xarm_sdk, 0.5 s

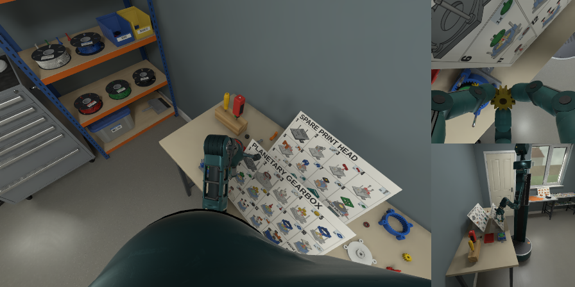R 427 -145 176, 0 2 -100, -56 83 2, 21, tips 0 -19 152, 16 9 152, -16 9 152. Base. Camera 100 -17 856, 55 -13 -82, -23 -97 0
arm.set_servo_cartesian([427.3, -145.1, 175.7, 179.0, 0.8, -146.1])
arm.set_gripper_position(118)
arm.move_thumb(0.0, -18.5, 152.2)
arm.move_index(16.1, 9.3, 151.7)
arm.move_middle(-16.1, 9.3, 152.0)
base.move(0.0, 0.0, 0.0)

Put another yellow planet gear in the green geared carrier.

arm.set_servo_cartesian([510.9, -111.0, 152.5, 180.2, 0.1, -126.2])
arm.set_gripper_position(35)
arm.move_thumb(0.0, -6.9, 146.9)
arm.move_index(2.3, 2.0, 144.0)
arm.move_middle(-3.1, -0.7, 145.0)
